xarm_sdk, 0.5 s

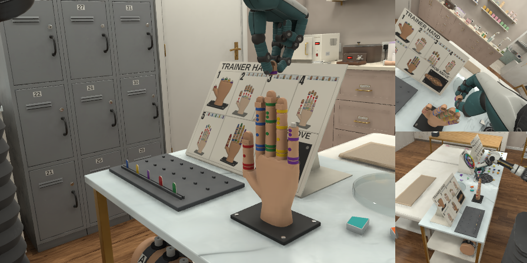R 488 -591 284, 6 5 -100, 100 2 6, 8, tips 14 36 124, 24 59 126, 6 58 125, -10 43 56, -22 41 51. Base. Camera -3 -1021 331, 58 78 -24, 79 -61 -5
arm.set_servo_cartesian([487.6, -590.6, 283.8, 176.4, -2.9, 91.1])
arm.set_gripper_position(67)
arm.move_thumb(14.4, 35.8, 124.3)
arm.move_index(23.8, 58.5, 125.7)
arm.move_middle(6.4, 58.2, 124.8)
arm.move_ring(-10.0, 43.3, 55.9)
arm.move_little(-21.8, 41.4, 51.0)
base.move(0.0, 0.0, 0.0)

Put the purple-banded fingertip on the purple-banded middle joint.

arm.set_servo_cartesian([470.3, -649.0, 236.4, 175.7, -3.0, 77.5])
arm.set_gripper_position(0)
arm.move_thumb(15.5, 49.8, 119.3)
arm.move_index(21.8, 49.4, 122.6)
arm.move_middle(6.0, 53.1, 122.4)
arm.move_ring(-10.3, 42.7, 56.1)
arm.move_little(-21.4, 41.4, 51.0)
